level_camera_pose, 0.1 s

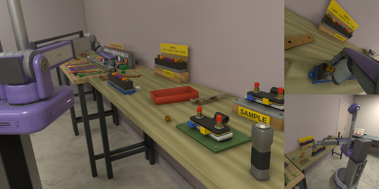R -229 291 1588, 0 100 0, 99 0 -10, 16, tips 16 33 121, 24 63 123, 6 63 122, -8 29 64, -17 31 56. Base. Camera 387, -2 29 96, 100 8 0
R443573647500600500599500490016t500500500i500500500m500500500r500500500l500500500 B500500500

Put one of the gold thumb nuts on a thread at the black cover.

R443573647500600500598500480000t501512495i499494499m500493497r500500499l500500501
